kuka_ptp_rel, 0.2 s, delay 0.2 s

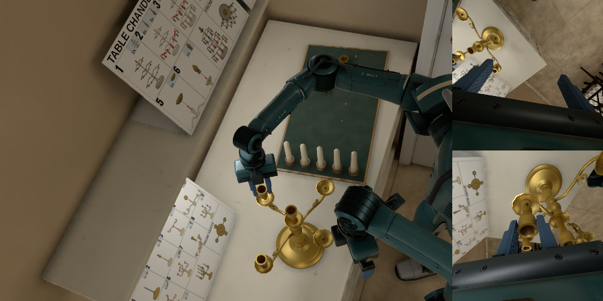R joints 94 39 -86 76 -78 87 133, 559 -196 305, 3 25 -97, -99 11 0, 31. L joints 153 21 -120 78 -35 102 -133, 399 122 582, 0 0 -100, 0 100 0, 110. Torso joints 495. Base. Camera 525 443 1626, 7 -52 -85, -95 22 -21

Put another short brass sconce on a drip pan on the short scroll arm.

R: PTP_REL {A1 -0.45, A2 0.16, A3 -0.10, A4 0.12, A5 -0.22, A6 -0.44, A7 -0.15}
R: GRIP(0.3)
